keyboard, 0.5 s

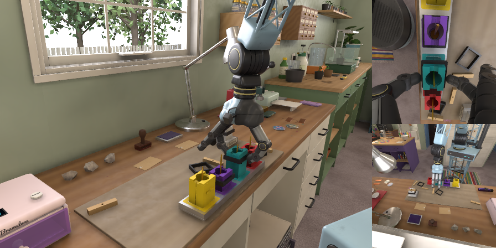R 158 333 710, -2 100 2, -78 -2 63, 55, tips 0 -41 164, 30 112 167, 0 38 166, -30 109 168. Camera 415, 0 32 95, 100 -1 0

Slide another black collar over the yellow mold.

> a5 r40 w2 e1 index 0 5 -4 middle 0 1 0 ring 0 8 -6
